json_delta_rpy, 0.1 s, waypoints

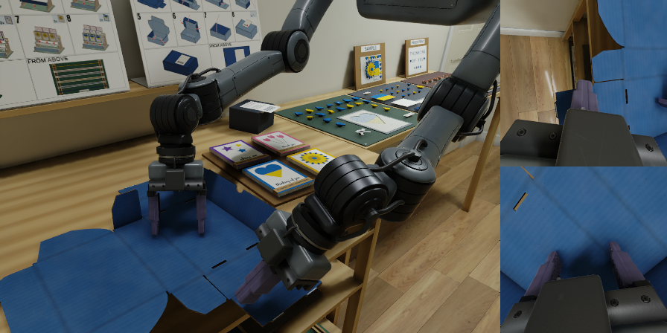R 658 -39 18, 16 25 -95, 84 -55 0, 73. L 668 184 35, 46 -35 -82, -21 -94 28, 0. Base. Camera 913 476 423, -57 -69 -44, -78 62 3

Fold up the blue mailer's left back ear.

{"right": {"position": {"x": -4.9, "y": -0.8, "z": -8.3}, "rotation": {"roll": -0.1, "pitch": 0.2, "yaw": 0.1}, "grip": 0.79}, "left": {"position": {"x": -2.5, "y": 0.1, "z": -1.5}, "rotation": {"roll": 0.1, "pitch": 0.2, "yaw": 0.2}, "grip": 0.01}, "base": {"forward": -0.1, "left": 0.0, "turn_left": 0.0}}
